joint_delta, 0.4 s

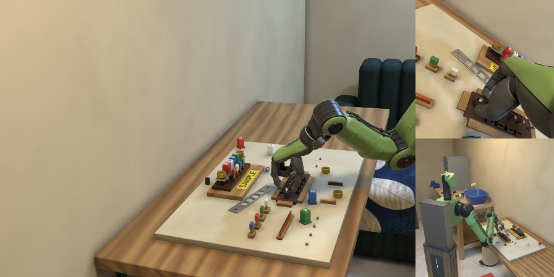R joints 6 27 122 -103 46, 458 -328 883, -1 -1 -100, 73 -69 0, 11, tips 15 28 125, 15 65 126, 6 44 73, -10 40 66. Torso joints 688. Base. Camera 986 852 1491, -25 -91 -34, -96 28 -5

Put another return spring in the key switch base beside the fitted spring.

R518513539461499501t500500500i500500500m501500501r500500500 B500500500
